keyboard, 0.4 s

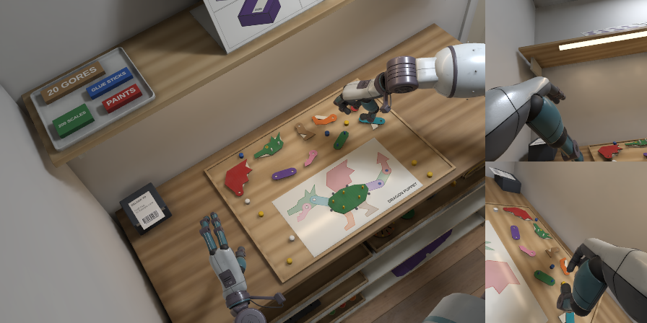R 160 1274 984, -1 100 1, -84 -2 54, 16, tips 24 33 133, 26 84 135, 9 54 93. L -238 1231 579, -12 40 91, 43 85 -32, 119, tips 22 14 152, 30 -130 154, 6 -130 154. Base. Camera 1402, -13 83 55, 99 16 0

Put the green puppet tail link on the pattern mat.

R> x1 B 26 51 -1.6
